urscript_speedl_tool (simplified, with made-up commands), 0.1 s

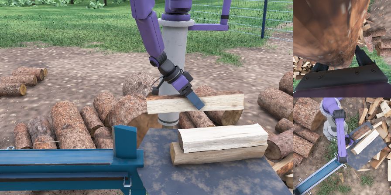R 189 362 693, 68 73 -8, -7 18 98, 73. Camera 1091, 1 45 89, 100 -2 0

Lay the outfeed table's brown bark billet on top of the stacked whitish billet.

speedl(in_tool([-0.090, -0.165, 0.126, -0.08, -0.06, -0.07]), a=5)
rq_move(83)
